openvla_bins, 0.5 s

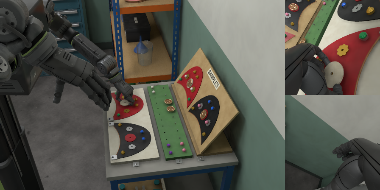R -119 8 620, 2 80 60, 100 1 -5, 81, tips 13 -10 103, 18 89 104, 3 90 105, -11 90 102, -24 88 86. L -80 42 1475, 2 80 60, -85 -31 44, 25, tips 13 -13 90, 14 -66 91, 5 -37 55, -9 -35 49, -18 -34 44. Base. Camera 923, -2 -80 -60

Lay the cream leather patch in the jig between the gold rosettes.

128 128 128 128 128 128 255 128 128 128 128 128 128 128 128 128 128 128 128 128 128 128 128 129 129 128 128 128 34 128 129 128 128 127 129 128 128 128 128 128 128 128 128 128 128 128 128
